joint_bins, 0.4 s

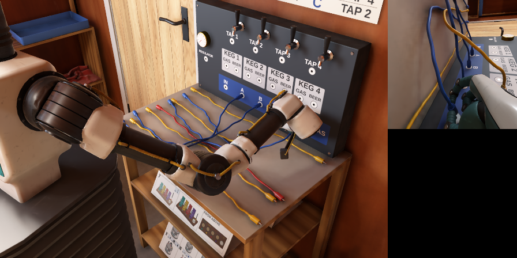R joints 41 32 67 67 -65 -109, 665 -417 59, 72 -18 -68, 24 97 0, 2, tips 17 34 106, 24 57 108, 6 45 63, -10 43 55, -22 42 51. Torso joints 287. Base. Camera -286 -721 754, 65 49 -58, 58 -81 -4

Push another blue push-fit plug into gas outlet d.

137 126 116 126 127 122 0 128 128 128 128 128 128 128 128 128 128 128 128 128 128 128 128 128 128 128
